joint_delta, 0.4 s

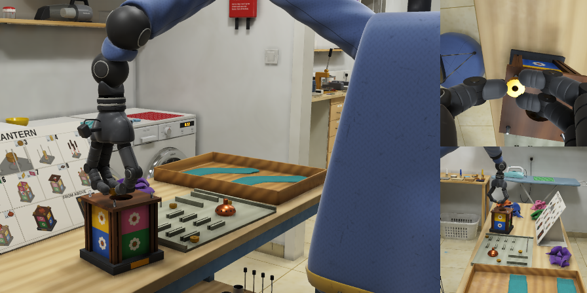R joints 124 1 -114 106 -56 29 -158, 609 192 182, -5 2 -100, 99 -9 -5, 11, tips 0 -19 159, 15 15 161, -15 14 160. Torso joints 627. Camera -242 975 506, 58 -79 -19, -80 -59 2

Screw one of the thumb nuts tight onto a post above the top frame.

R494499497502503492502489t500506497i500494498m500497499
